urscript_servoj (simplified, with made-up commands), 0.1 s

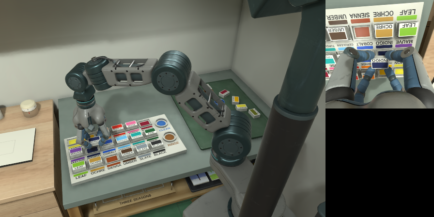R joints 1 -54 38 71 0 72 12, 513 369 67, 0 -1 -100, 77 64 -1, 42, tips 0 -30 157, 31 0 157, 0 31 157, -31 0 157. Torso joints 529. Base. Camera -250 427 774, 72 -31 -62, -39 -92 0
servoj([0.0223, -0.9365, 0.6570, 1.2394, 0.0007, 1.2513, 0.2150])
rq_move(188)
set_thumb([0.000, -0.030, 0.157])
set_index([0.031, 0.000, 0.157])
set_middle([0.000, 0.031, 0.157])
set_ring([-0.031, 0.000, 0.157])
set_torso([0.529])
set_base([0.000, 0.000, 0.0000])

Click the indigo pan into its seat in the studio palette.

servoj([-0.0096, -0.9225, 0.6834, 1.2074, 0.0061, 1.2578, 0.1694])
rq_move(212)
set_thumb([0.000, -0.018, 0.152])
set_index([0.014, 0.000, 0.150])
set_middle([0.000, 0.013, 0.150])
set_ring([-0.013, 0.000, 0.149])
